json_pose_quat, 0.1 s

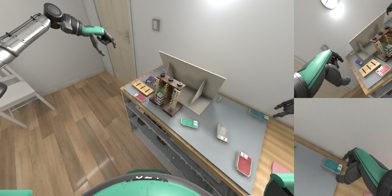R 404 -701 108, 16 16 -97, 70 -71 -1, 37, tips 15 11 124, 15 83 126, 6 43 74, -10 40 66, -22 39 60. L 649 206 334, 19 -28 -94, -53 78 -34, 38, tips 15 -10 124, 15 -83 125, 6 -44 74, -10 -40 66, -22 -39 59. Base. Head 0 45. Camera 99 0 546, 68 0 -74, 0 -100 0
{"right": {"position": [0.404, -0.701, 0.108], "rotation": [0.046, -0.920, -0.376, -0.104], "gripper": 0.037, "thumb": [0.015, 0.011, 0.124], "index": [0.015, 0.083, 0.126], "middle": [0.006, 0.043, 0.074], "ring": [-0.010, 0.040, 0.066], "little": [-0.022, 0.039, 0.060]}, "left": {"position": [0.649, 0.206, 0.334], "rotation": [0.051, -0.289, 0.942, -0.165], "gripper": 0.038, "thumb": [0.015, -0.010, 0.124], "index": [0.015, -0.083, 0.125], "middle": [0.006, -0.044, 0.074], "ring": [-0.010, -0.040, 0.066], "little": [-0.022, -0.039, 0.059]}, "base": [0.000, 0.000, 0.000], "head": [0.001, 0.785]}

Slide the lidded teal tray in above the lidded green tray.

{"right": {"position": [0.417, -0.712, 0.083], "rotation": [0.039, -0.920, -0.376, -0.101], "middle": [0.006, 0.044, 0.074], "ring": [-0.010, 0.041, 0.065], "little": [-0.021, 0.039, 0.059]}, "left": {"position": [0.649, 0.207, 0.334], "little": [-0.021, -0.039, 0.059]}}
